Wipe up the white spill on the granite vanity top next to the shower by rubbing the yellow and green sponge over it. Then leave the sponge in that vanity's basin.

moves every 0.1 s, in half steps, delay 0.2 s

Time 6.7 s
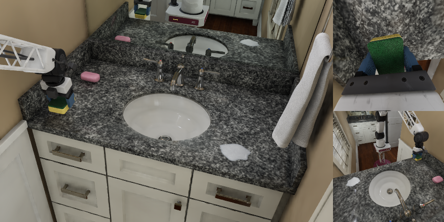C538 R408685497504599517597500476065e392561352

R553500485500516500500
R574502476500522500500
R591502470500528500500
R599502469500530500500
R603502470500532500500
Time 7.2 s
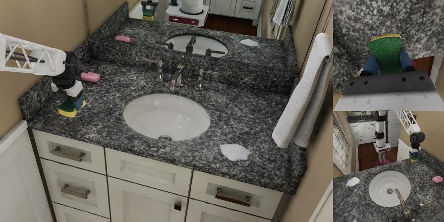C538 R421685493506599516593500463048e396560350

R603502468500532500500
R601504468500530500500
R601502468500530500500
R601502468500532498500
R601502470500532498500
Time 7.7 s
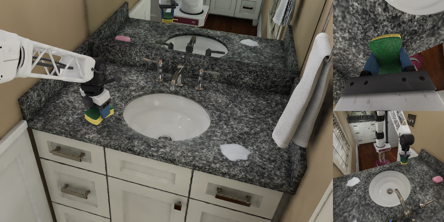C538 R448686485510599514578501438048e406559347

R601504470498530500500
R601502470498530500500
R601502468500532500500
R601502468500532498500
R601502468500530498500
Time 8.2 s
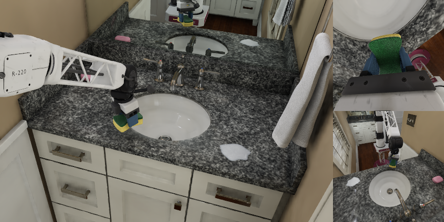C538 R476686476514599510557500418048e416560345

R601500468500530500500
R601500468500530500500
R601502468500532500500
R599504467500532500500
R599504469500530498500
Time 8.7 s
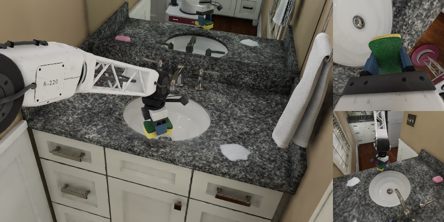C538 R503686467516599505531500405048e428563344

R601502470500530498500
R601504468498532500500
R601504468500532500500
R599510467500530500500
R597514469500528500500e553520507
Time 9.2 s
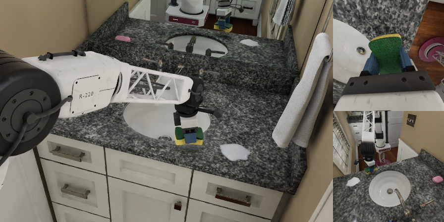C538 R531687458517599500501500400048e440567344

R593518473500528498500
R578520475500524498500
R562518478500520500500
R540514487500514500500
R525508491
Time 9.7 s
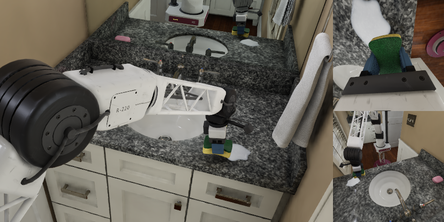C538 R555691451517599496476500403048e454573345

R513500496500502498500
hold
hold
hold
hold
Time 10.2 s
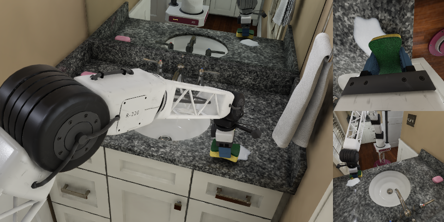C538 R560693449517598495472500404048e458576345

hold
R498500502
hold
hold
hold
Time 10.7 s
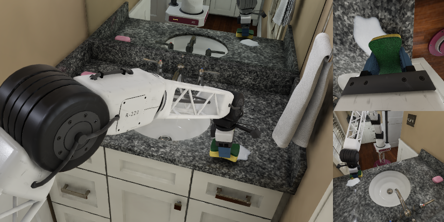C538 R559693449517598495472500404048e458576346

R510506497
R521514495
R536524491
R552528491
R576524505
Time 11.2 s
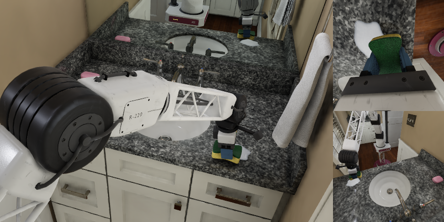C538 R562695448517598495472500404048e459577346

R589516527
R561512557
R515508581
R459506575
R416506551
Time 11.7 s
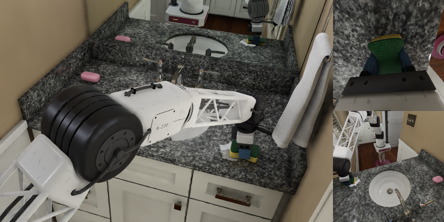C538 R579699456516599495472500404048e471589352

R405506503
R419504458
R468506427
R520504418
R569506441
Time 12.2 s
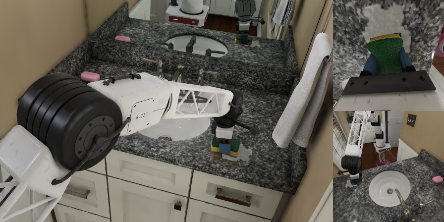C538 R561699458518598496472501404048e462584354

R594506479
R581506529
R549506567
R491504580
R440506570
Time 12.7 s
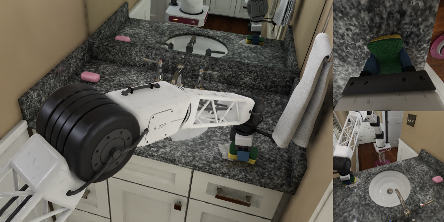C538 R578699453516599495472500404048e469587350

R408504534
R405504485
R440504441500500502500
R487504417
R542506427
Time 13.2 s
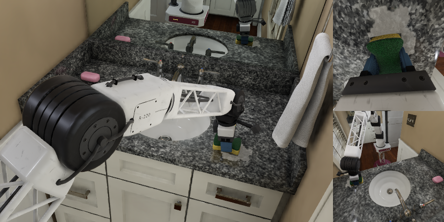C538 R562699460518598496472501404048e463586355

R583504453
R591506503
R574506547
R522506576
R471504581
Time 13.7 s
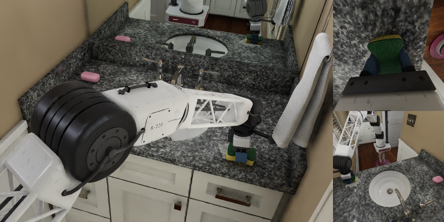C538 R577699451516599495472500404048e468585349

R426504556
R403504515
R416504466
R454504427
R511506419
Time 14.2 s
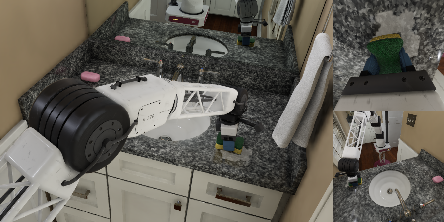C538 R564699463517598495472500404048e465589356

R562504432
R590506474
R590504521
R552506560
R505506581
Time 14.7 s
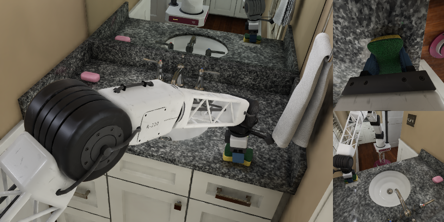C538 R575699450516599495472500404048e466584348

R450504572
R411504542
R406504493
R426504449
R478504424
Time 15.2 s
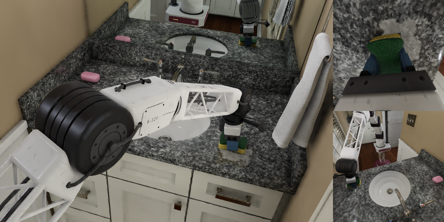C538 R567699464517598495472500404048e466590357

R531504420
R576506448
R594504491
R576506537
R538504572
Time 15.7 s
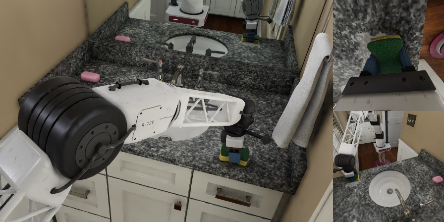C538 R572699449516599495472500404048e464582348

R481504580
R430504565
R406504523
R408504477
R448504436
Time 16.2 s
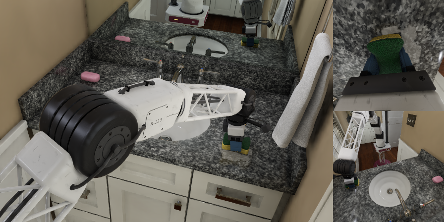C538 R570699464517598495471500404048e468592357

R497504417e494454455
R552506429
R588506462
R589504512
R572504548
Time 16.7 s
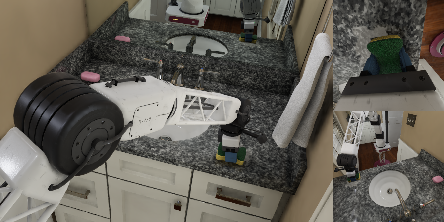C538 R569699449516599495472500404048e463581348

R539506542
R514504516
hold
hold
R473504537
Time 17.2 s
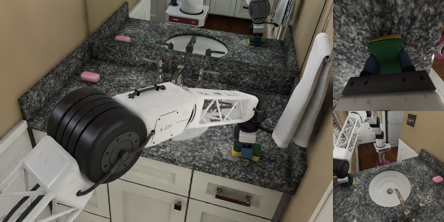C538 R581699455516599495471500404048e472591353

R442504567
R412504548
R403504503
R423504457
R466504425
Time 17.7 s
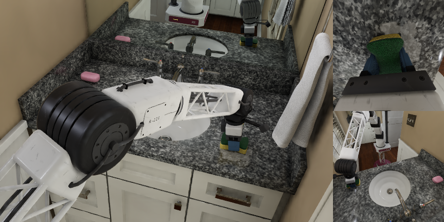C538 R568699463517598495471500404048e467590357

R523504420
R569504439
R589506482
R585506528
R543506567
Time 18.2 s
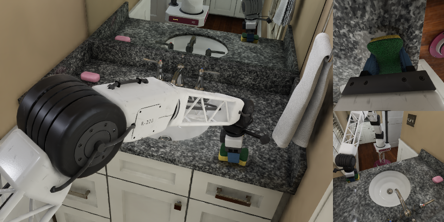C538 R570699448516599495472500404048e464582348

R494504584
R440504568
R408504534
R409504483
R436504441
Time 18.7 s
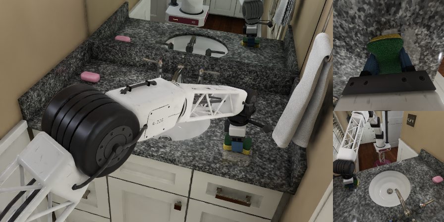C538 R571699463517598495471500404048e469592357

R489504422
R541504423
R581504455
R595506501
R570506546
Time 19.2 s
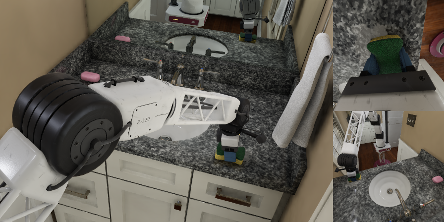C538 R567699449517599496472500404048e462581348

R528504577
R469504578
R423506558
R405504513
R414504468
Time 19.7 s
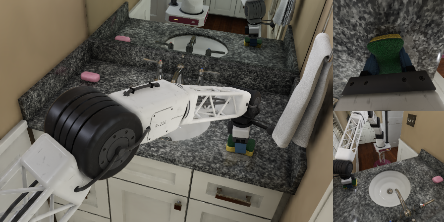C538 R574699462517598495471500404048e470592356

R457504431
R508504416
R561504436
R593504471
R586506520
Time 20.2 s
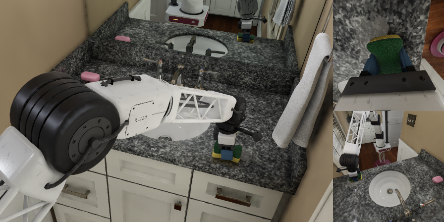C538 R565699450517598496472500404048e461581349

R556504560
R501506579
R451504576
R414504540
R402504494
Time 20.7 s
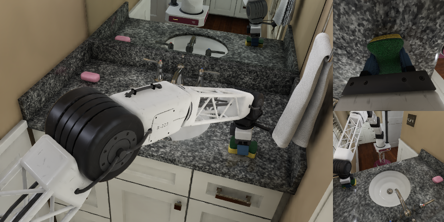C538 R577699461516599495471500404048e471592355

R430504450
R477504422
R533504422
R576504444
R590506492
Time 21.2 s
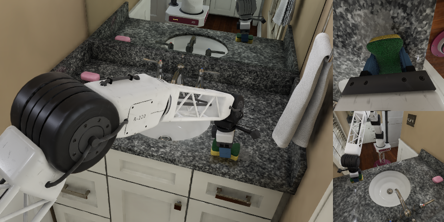C538 R562699453517598496472501404048e461582350

R580506537
R534504571
R486502585
R449482580
R432466565
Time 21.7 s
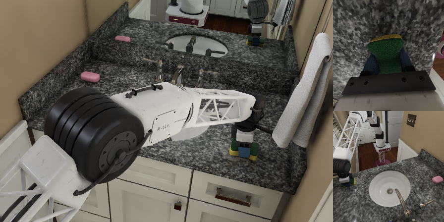C538 R578699458516599495471499404048e471591354

R420464564
R416478567
R413486571
R415486571
R415488571
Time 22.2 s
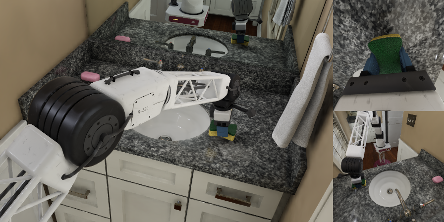C538 R559693477517598495472500404048e462591362

R415488571
R418488569
R420488568
R429490559
R445492547
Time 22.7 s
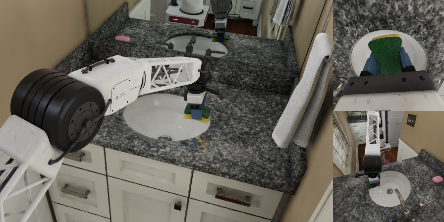C538 R536689496517598495472500404048e451592370

R463494531
R477496519
R489498509
hold
hold
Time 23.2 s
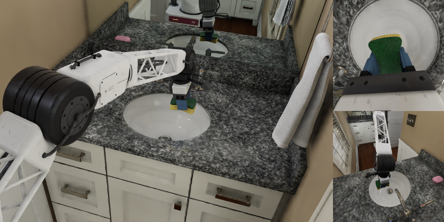C538 R525688506517598495472500404048e446594376

hold
hold
hold
R504500499
R505500497
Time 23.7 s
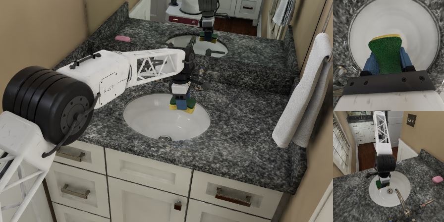C538 R525688506517598495472500404048e445594376

hold
hold
hold
R498506502499500496500
R494514503497500492500
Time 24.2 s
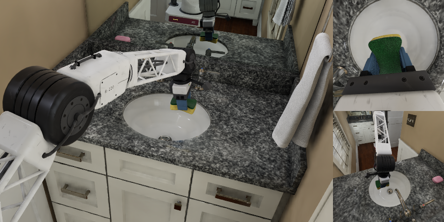C538 R525688505517598495472500404048e446594376

R490530503496500485500
R490546503493500477500
R487570504492500473500
R489590505492498473500e486524530
R494598501493500477500
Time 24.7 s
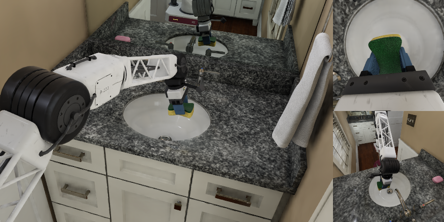C538 R523696506530595491471500404048e443595378

R498596500495500481500
R504592499496500485500
R510588497497500490500
R517572494499500494500
R521552495
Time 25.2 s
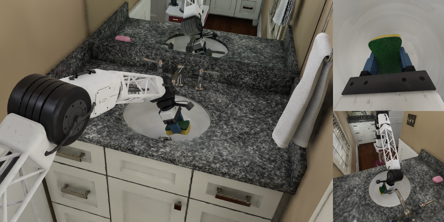C538 R523721506546588486472500404048e441605386

R519536495
R511524495
R504508499
hold
hold
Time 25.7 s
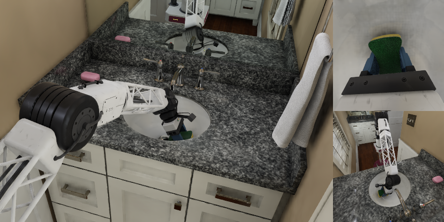C538 R527733505548587486472500404048e444612389

hold
hold
hold
R498500502
hold
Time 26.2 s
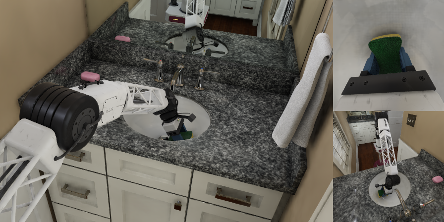C538 R527733505548587486472500404048e445612389

hold
hold
R500500500500500500527
hold
hold
